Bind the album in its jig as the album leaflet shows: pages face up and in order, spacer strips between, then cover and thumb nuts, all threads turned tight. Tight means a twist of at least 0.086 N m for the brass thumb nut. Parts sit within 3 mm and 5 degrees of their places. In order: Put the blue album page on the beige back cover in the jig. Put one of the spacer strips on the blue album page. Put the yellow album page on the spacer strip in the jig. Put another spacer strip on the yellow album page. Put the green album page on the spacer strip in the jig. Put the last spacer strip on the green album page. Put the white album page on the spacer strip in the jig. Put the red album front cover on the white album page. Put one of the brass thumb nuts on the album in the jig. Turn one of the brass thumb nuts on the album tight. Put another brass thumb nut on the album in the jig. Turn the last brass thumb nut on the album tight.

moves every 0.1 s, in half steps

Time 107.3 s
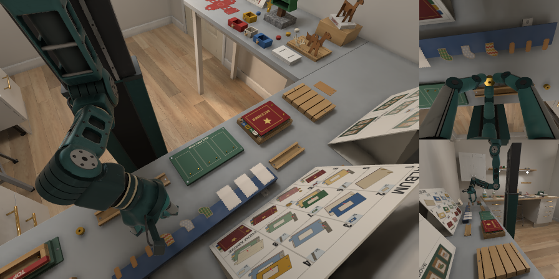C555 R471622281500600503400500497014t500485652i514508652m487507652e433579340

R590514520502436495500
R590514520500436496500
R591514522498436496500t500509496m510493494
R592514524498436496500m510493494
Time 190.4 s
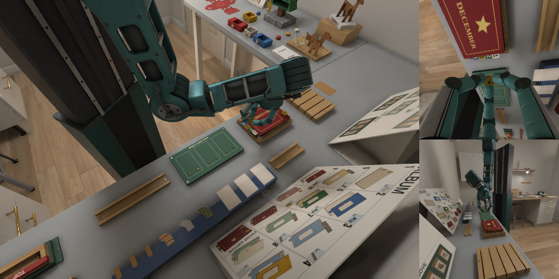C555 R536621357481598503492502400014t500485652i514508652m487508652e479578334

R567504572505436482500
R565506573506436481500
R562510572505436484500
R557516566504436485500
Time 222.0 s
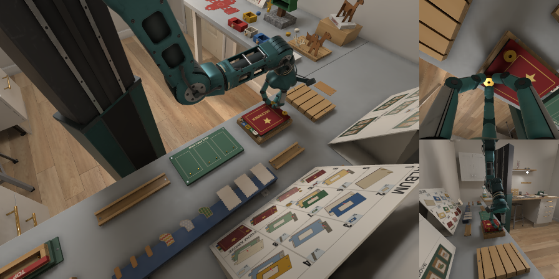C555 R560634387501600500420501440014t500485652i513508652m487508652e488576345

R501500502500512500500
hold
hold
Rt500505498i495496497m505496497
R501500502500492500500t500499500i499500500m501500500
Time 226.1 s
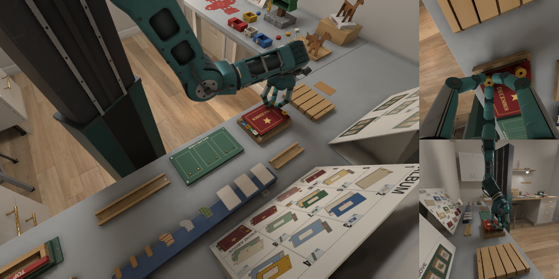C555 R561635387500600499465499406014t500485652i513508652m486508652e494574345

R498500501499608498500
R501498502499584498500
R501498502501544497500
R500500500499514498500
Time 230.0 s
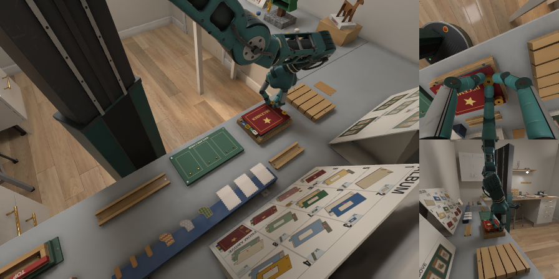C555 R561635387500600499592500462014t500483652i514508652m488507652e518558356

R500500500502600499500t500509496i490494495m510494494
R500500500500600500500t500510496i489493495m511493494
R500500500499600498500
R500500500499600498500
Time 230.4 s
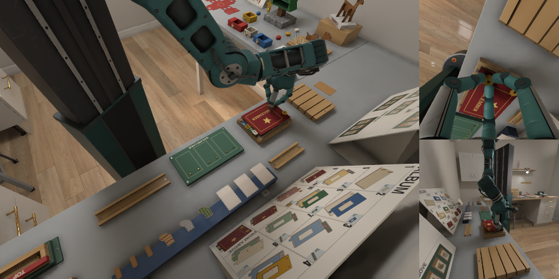C555 R560635387500600499552500415014t500484652i513508652m488507652e507568349

R500500500501600497500i490493494
R500500500502598499500i490493494
R500500500499600498500
R503502501499600498500
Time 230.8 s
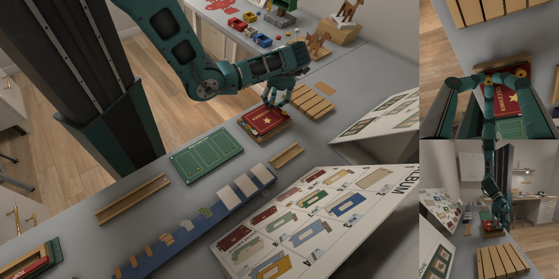C555 R560634387500600499474499403014t500484652i513508652m488507652e495574346

R501500502499600498500
R500500500501598497500
R503500501501570497500
R503500501502532499500
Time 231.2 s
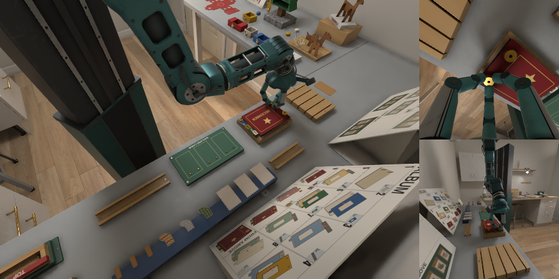C555 R560634387500600500421500438014t500484652i513508652m488507652e488576345

R503500501500508500500i490493494m511492493
hold
R500500500500500500500
Ri489493494m511492493
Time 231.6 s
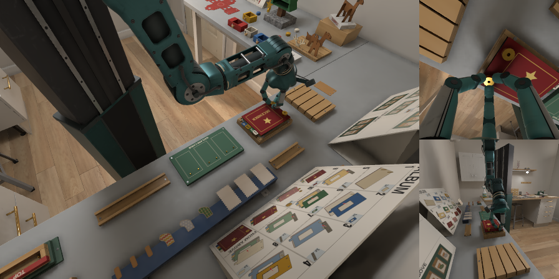C555 R560634387501600500419501441014t500484652i513508652m488507652e487576345

Ri489493494m511492493
Ri489493494m510492493
Ri490493494m510492493
R500500500500500500500i490493494m510492493
Ri490493494m510492494
Ri490493494m510492494
Ri490492494m510492494
Rt500506498i494495497m506495497
R503500501t500501500i499499500m501499500
R503500501498482501500t500499500i501500500m499500500
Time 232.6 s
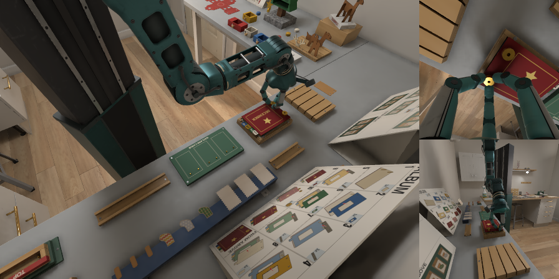C555 R560634387501600500419501441015t500483653i514508653m487508652e487576345

R502502499498444501500t500498500i501501500m499501500
R500502500499412503500t500498499i501501499m499501499
R500502500501394502500t500498499i502501499m498501499
R503500501501386502500t500498500
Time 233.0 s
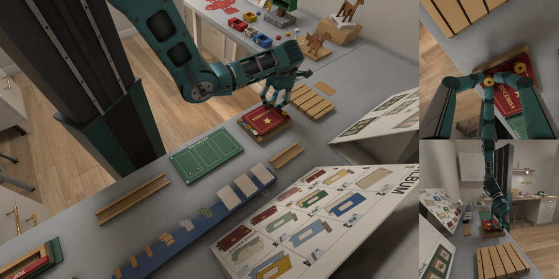C555 R560635387500600499460499408019t500481652i516509652m485508652e492574345

R502498499501384502500t500499500
R500498500501384502500m499501500
R500500500501384502500
R502500499501386502500i501500501m499501501
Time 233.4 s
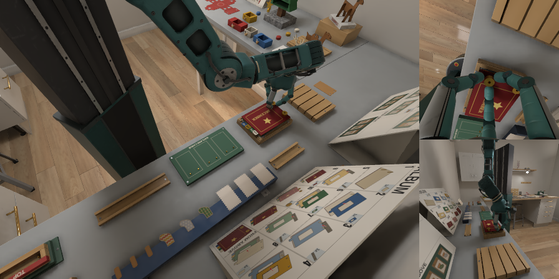C555 R560635387501600499541499409022t500480652i517510652m484509651e506568349

R502498499501386502500
R500500500498386501500m499501501
R498500501498384501500t500499500
R498498501499396503500
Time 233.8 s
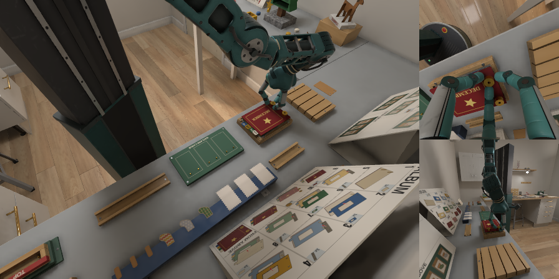C555 R561635387501600500598499478024t500480652i518510653m483510652e519557357

R498496501499436503500
hold
R500500500500496500500
hold
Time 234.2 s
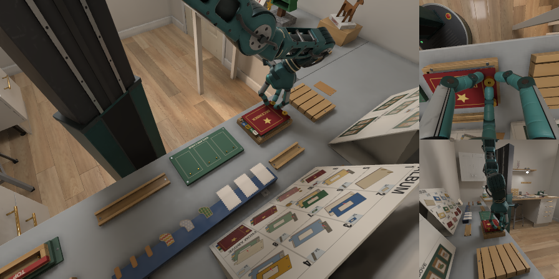C555 R560635387500600500600500497024t500479652i518510653m483510653e522553360

hold
Rt500502501i497498500m503498500
R500500500t500504501i495497500m504497500
Rt500505500m505497500
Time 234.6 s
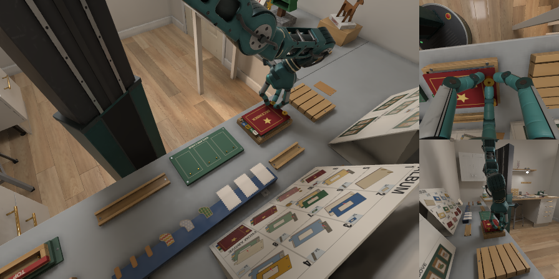C555 R560634387500600500600500497020t500481653i516509653m485509653e522553360

Rt500506500i495497500m505497500
Rt500506499i499499499m500500499
Rt500503498i495497497m505497497
Rt500506496i490494494m510494494
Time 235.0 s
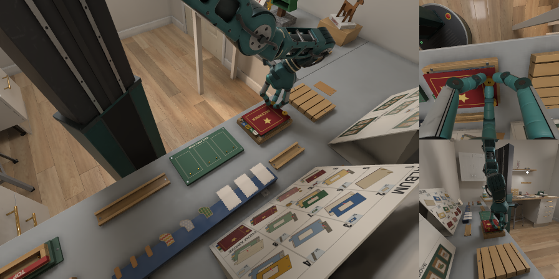C555 R560635387500600500600500497015t500485653i514508653m486508653e522553360

Rt500508495i487493493m513493493
R502500499500510500500t500506497i490494495m510494495
R502500499499550498500
R502500499499590498500
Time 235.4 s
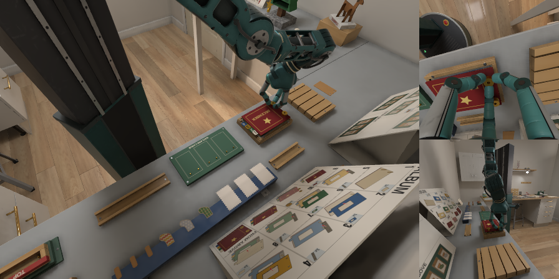C555 R561635387500600499599500483014t500484652i513507652m486508652e521555359

R499500498500612500500t500507497m510494495
R499500498502616499500t500508496i489494494m511494494
R499500498502616499500t500509496i488493494m513493494
R500500500501616497500t500510496i487493493m513493493
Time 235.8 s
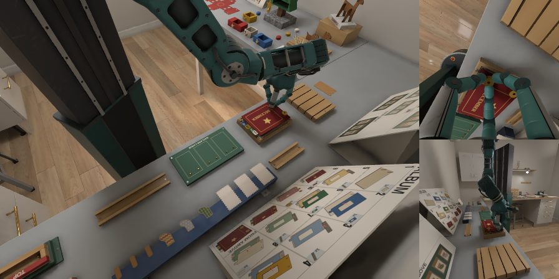C555 R561635387500600499555499417014t500485652i513507652m486508652e509566350

R498500501499616498500
R498500501501614497500
R497500499502614499500
R499500498501614497500
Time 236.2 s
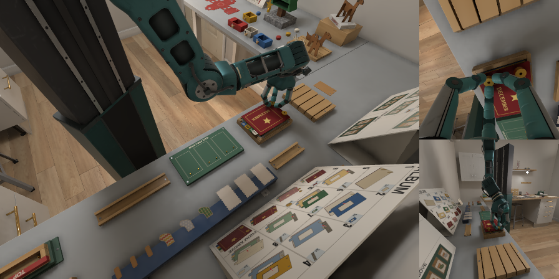C555 R560635387499600500466500406014t500485652i513507652m486508652e495573346

R500500500499610498500
R500500500499602498500
R501500502501568497500
hold
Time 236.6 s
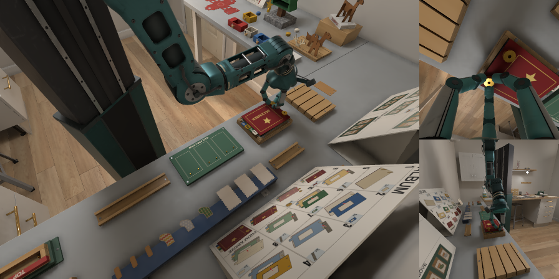C555 R561635387500600500419501441013t500485652i513507652m486508652e488576345

hold
hold
Rt500505498i493496497m508496497
R498500501498492501500t500501500i499500500m501500500
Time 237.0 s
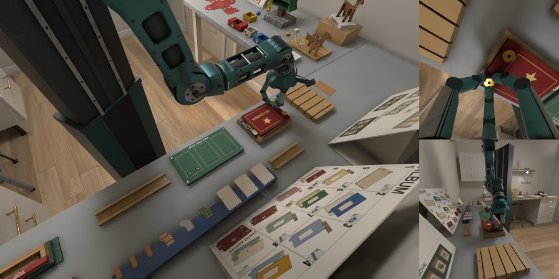C555 R561635387501600500419501441014t500485652i513508653m486508653e488576345

R498500501498460501500t500499500i501500500m499500500
R500502500499424503500t500499499i501501499m499501499
R499502498501400502500t500498499i501501499m498501499
R500500500501388502500t500498500i502501500m498501500
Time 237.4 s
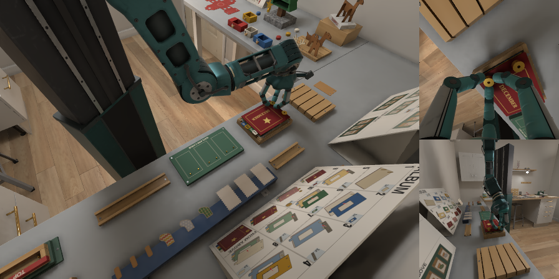C555 R560635387500600499454499411018t500482652i515508652m484509652e492575345

R502500499500384500500t500497500i503502500m497502500
R502500499500382500500m498501500
R502500499501384502500
R503498501501382502500
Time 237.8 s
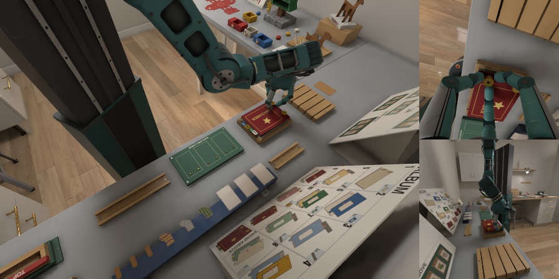C555 R560635387501600499535499406024t500480652i517510652m482510652e505569348

R503498501501384502500
R500498500499382503500
R500500500499384503500
R500498500498384501500
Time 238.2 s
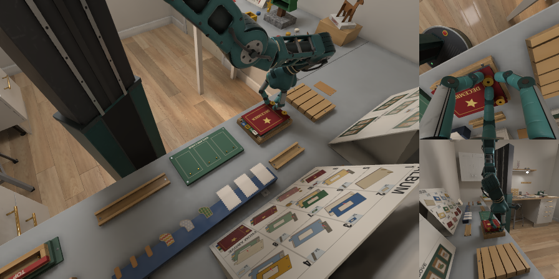C555 R561635387500600500596500473024t500480652i518510652m482510652e518558356

R498498501498418501500
R498498501498462501500
R500500500500490500500
hold
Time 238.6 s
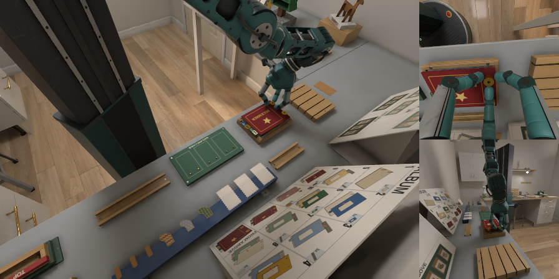C555 R560635387500600500600500501024t500480652i518510652m482510652e523552361

hold
Rt500501500i499500500m501500500
R500500500t500505500i496498500m504498500
hold
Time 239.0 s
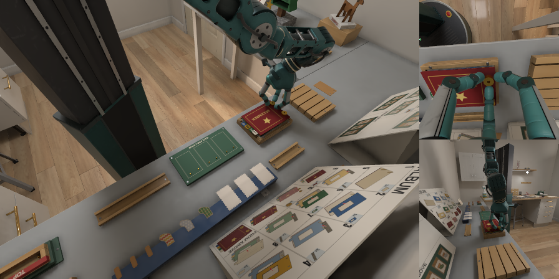C555 R560635387500600500600500501020t500482652i516509652m484509652e523552361

Rt500505500i496498500m504498500
Rt500499500i496497500m504497500
Ri500500499m504497500
Rt500503499i497498499m502499499
Rt500508497i492496496m506496496
R500500500500502500500t500510497i490494495m508495495
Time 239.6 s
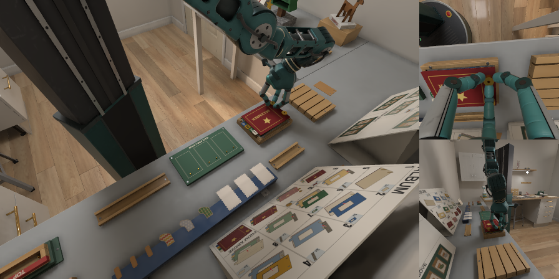C555 R560635387500600500600500500015t500483653i514508653m487508653e522552361

R500500500500530500500t500508497
R500500500500568500500
R500500500500592500500
R499500498500598500500t500508496i490495495m509495495
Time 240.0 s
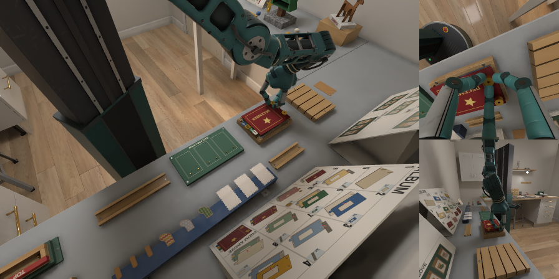C555 R561635387500600499592500461014t500484653i514508652m487507652e518558356

R499500498501600497500t500510495i489494494m511494494
R500500500501600497500t500511495i487493493m512494493
R500500500500600500500i487493493
R500500500500600500500i487494493
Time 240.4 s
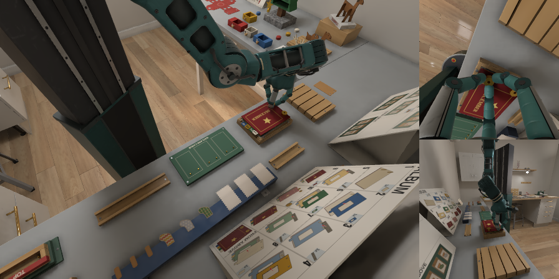C555 R560635387500600499552499414014t500484653i513508652m487507652e507567349

R500500500501600497500i488494493
R500500500501600497500i488494494
R500500500499600498500
R500500500500600500500i488494494
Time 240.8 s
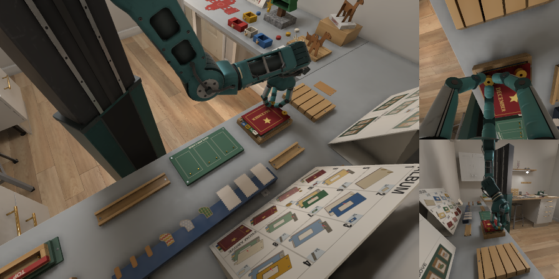C555 R560635387500600500483499402014t500484653i513508652m487507652e495574346

R500500500499600498500i487494493
R500500500499598498500i487494493m511494494
R501500502501570497500i487494493
R501500502501534497500i487494493
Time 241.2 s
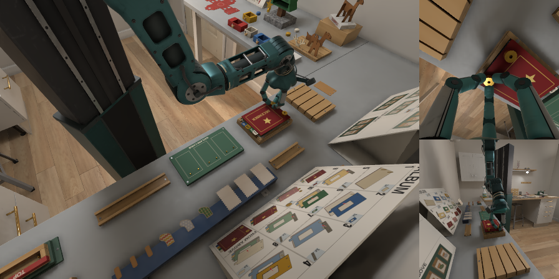C555 R560635387500600500421500438014t500484653i513508652m487507652e488576345

Ri487494493
R501500502500500500500i487495493m512494494
Ri487495493m512494494
Ri487495493m512494494
Ri486495493m512494494
Ri486495493m512494494
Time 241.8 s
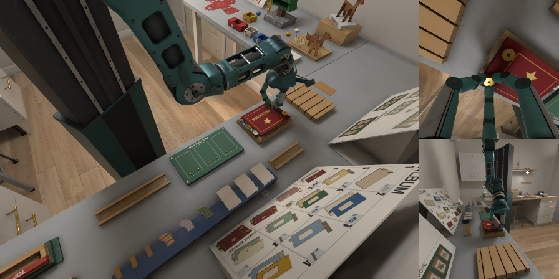C555 R560635387501600500419501442014t500485652i514508652m487507652e487576345

Rt500505498i493497497m506497497
Rt500501500i499500500m501500500
R500500500499476503500t500499500i501500500m499500500
R500502500499436503500t500498500i501501500m499501500
R500502500499406503500t500498499i501501499m498501499
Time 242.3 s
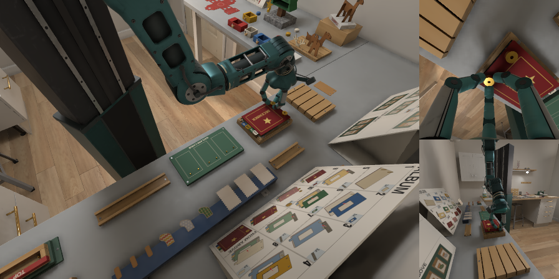C555 R560635387500600499432499427017t500483653i515509653m486508653e489575345

R500502500501392502500t500498499i502501499m498501499
R500500500503386501500t500498500i503501500m497501500
R502498499503384501500i502501500
R500500500501384502500
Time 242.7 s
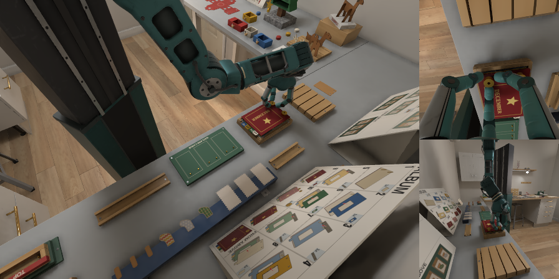C555 R561635387501600500505500400023t500480653i517510652m483510652e499572346

R500500500499384503500
R500500500499386503500
R500500500501384502500t500499500
R500500500501386502500
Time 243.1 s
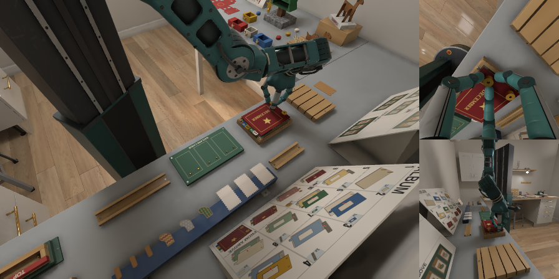C555 R561635387501600500577499436023t500480653i518510652m483510652e514563352

R500500500498384501500
R500498500498402501500
R498498501499444503500
hold
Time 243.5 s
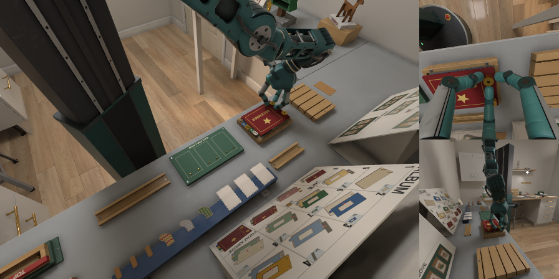C555 R560635387500600500600500496024t500479652i518510652m483510652e523553360

hold
hold
Rt500505500i497498500m503498500
Ri496498500m504498500
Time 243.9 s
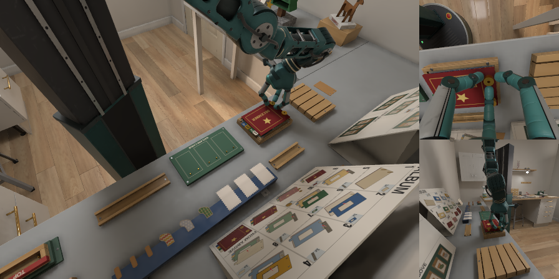C555 R560635387500600499600500496022t500480653i517510652m483510652e523552361

Rt500505500
Rt500500499i496498500m504498500
Rt500502499i499499499m501499499
Rt500509496i491495495m509495495
Rt500515493i484491490m516491490
Rt500517492i481489488m519489488
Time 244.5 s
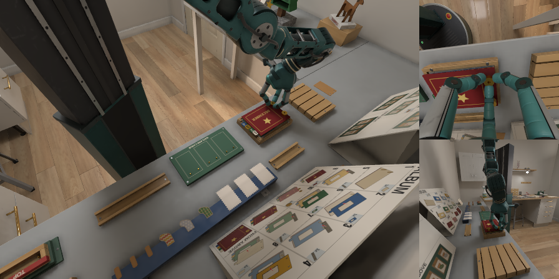C555 R560635387500600499600500496014t500485652i514508652m487508652e523552361

R500500500501516497500
R502500499501558497500
R501500497499596498500
R501500497500614500500
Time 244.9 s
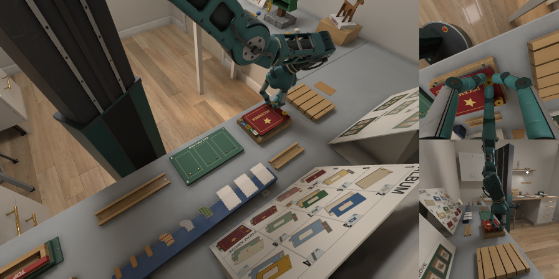C555 R561635387501600499592499460013t500485652i513507651m487507652e518558356

R500500500502614499500
R500500500502614499500
R500500500501616497500
R498500501499616498500
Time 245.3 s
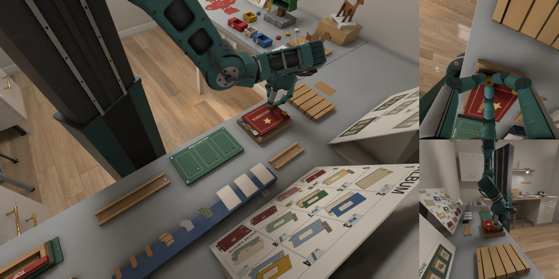C555 R561635387500600499543499410013t500485652i513507651m487507652e505569348

R498500501499614498500
R500500500502616499500
R500500500501614497500
R500500500499610498500
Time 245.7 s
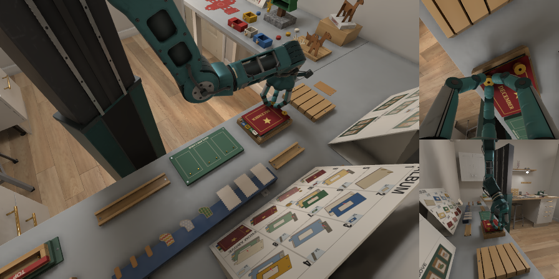C555 R560635387499600500462499407013t500485652i513507651m487507652e492575345

R501500502499596498500t500511494i488493493m513492492
R501500502501560497500t500513493i487492492m514491491
R503500501501524497500t500515493i485491491m517490490
R502500499t500515492i481489488m518489488
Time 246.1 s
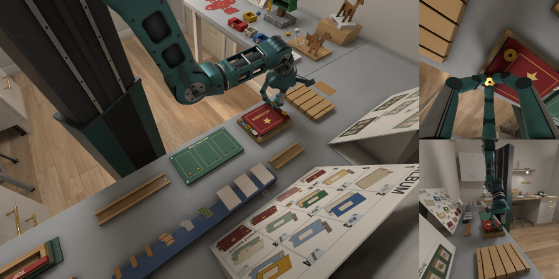C555 R560635387501600500419501441013t500486652i514508652m487507651e488576345

Rm518489488
Rt500510495i486492492m513492492
Rt500503499i496498498m504498498
Rt500499500i501500500m499500500
Rt500499500m499501500
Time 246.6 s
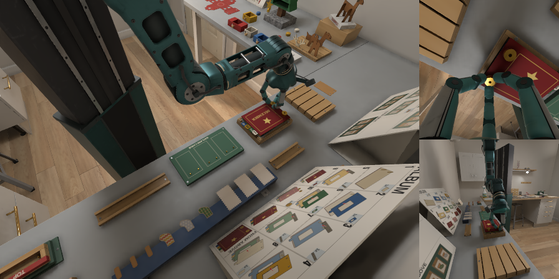C555 R561635387501600500419501441016t500485652i515509652m486508652e488576346

Rt500498500i501501500m499501500
Rt500498500i502501500m499501500
Rt500496500i503502500m498501500
Rt500497500i501501500
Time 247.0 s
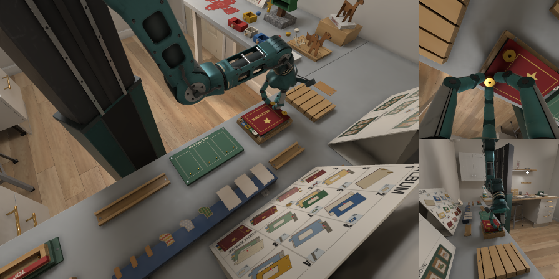C555 R561635387501600500419501441022t500481652i517510652m484509652e488576346

hold
Rt500499500m499501500
Rt500498500i501500500
Rm498501500
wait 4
R500500500500492500500
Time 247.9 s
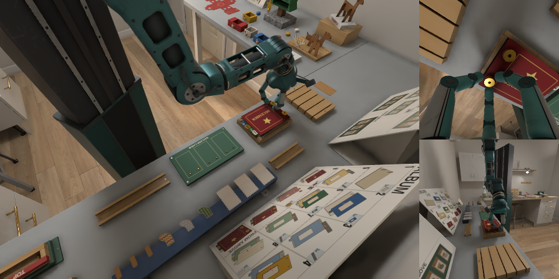C555 R561635387501600500419500441026t500479652i518511652m481511652e488576346

R500500500500458500500
R499500498499422503500
R500500500501400502500
R503498501500390500500
